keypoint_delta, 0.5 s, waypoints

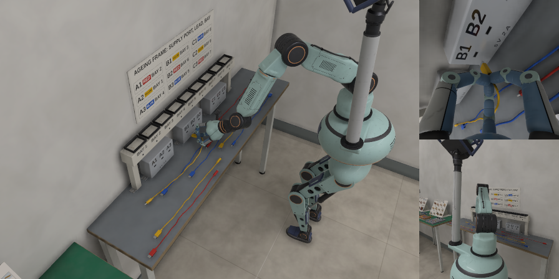R -53 1122 1200, -73 62 29, 55 78 -30, 0, tips 0 -6 132, 9 4 133, -7 4 133. Base. Camera 1178, 0 69 72, 100 0 0

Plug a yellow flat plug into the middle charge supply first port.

R501510500490480509486482508t500509493i486493488m515491487 B500500500
